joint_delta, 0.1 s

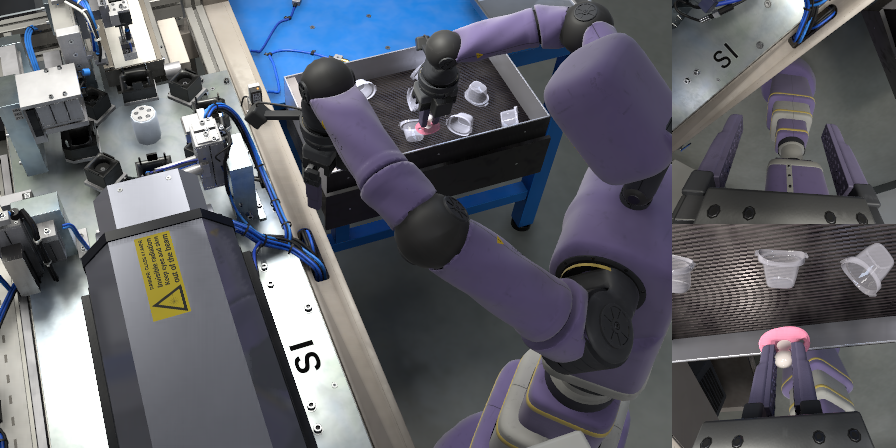R joints 111 57 -120 89 -87 71 -105, 410 -289 108, 8 -7 -99, -70 -71 0, 12. L joints 134 15 -117 58 128 -98 37, 430 87 324, 0 0 -100, 0 -100 0, 68. Torso joints 331. Camera 109 730 1181, 26 -54 -80, -90 -44 1

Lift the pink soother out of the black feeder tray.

R502499501498502504499497
